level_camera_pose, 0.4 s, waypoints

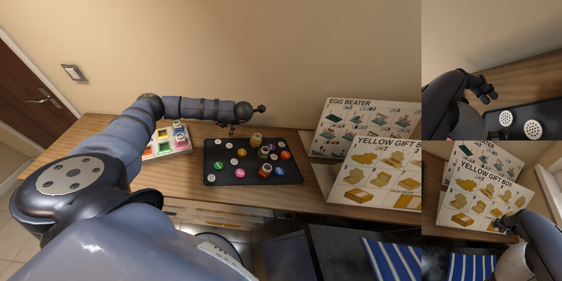R 498 264 -13, 0 100 0, 55 0 83, 96, tips 15 -12 123, 21 106 124, 4 106 125, -13 107 122, -28 104 102. L 82 504 487, -2 100 1, 36 1 -93, 46, tips 16 -16 124, 24 -77 125, 6 -78 125, -10 -41 66, -22 -40 59. Base. Head 34 50. Camera 634, 0 77 64, 100 0 0
R625566247500600500555500583096t500500500i500500500m500500500r500500500l500500500 L521626372498600501536501407046t500500500i500500500m500500500r500500500l500500500 B500500500 E500500

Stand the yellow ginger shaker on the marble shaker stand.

R625566246500600500555500583096 L548629372500600500529500404047t499500500m500499500l501501500
